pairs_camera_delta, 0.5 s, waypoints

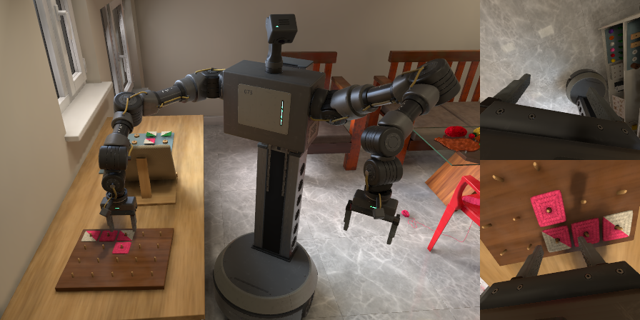R -415 240 1327, -2 86 51, -100 0 -4, 68. L 365 206 1068, -1 86 51, -88 -25 40, 110. Base. Camera 947, 1 -86 -51

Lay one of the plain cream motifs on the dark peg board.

R: position x=-140 y=-56 z=+49 rotation rx=+0.5 ry=-0.3 rz=-0.4 | L: position x=+0 y=+0 z=+0 | base forward=+0 left=+0 turn_left=+0.0
